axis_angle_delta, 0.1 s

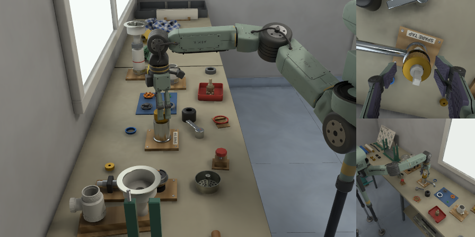R 688 -391 130, 0 0 -100, -16 99 0, 69. Base. Camera 753 729 738, -10 -86 -50, -99 12 -2

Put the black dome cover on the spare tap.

position: -0.7 -0.5 2.8; rotation: -0.33 -0.03 0.94 4.2
